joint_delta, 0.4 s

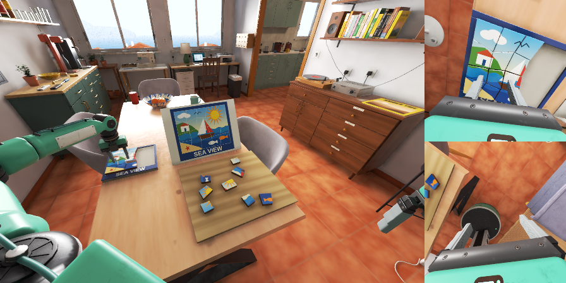R joints 101 65 -79 128 -73 103 -115, 425 -285 253, 0 0 -100, 0 -100 0, 110. L joints 62 86 -70 79 90 -81 44, 475 717 51, 0 0 -100, 78 -63 0, 55. Torso joints 531. Base. Camera 134 38 578, 74 34 -58, 41 -91 0

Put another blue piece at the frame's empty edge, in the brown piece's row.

L504501519614480472522500 B500500500
